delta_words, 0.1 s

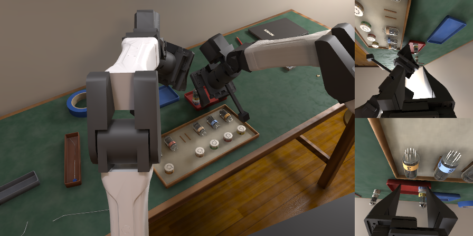R 90 657 737, -29 81 52, -87 0 -49, 64. L -18 527 662, 45 66 60, -80 0 59, 45. Camera 686, -2 70 71, 100 3 0

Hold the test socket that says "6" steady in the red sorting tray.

R left 3 down 4 away 3 tipaway 0 L right 0
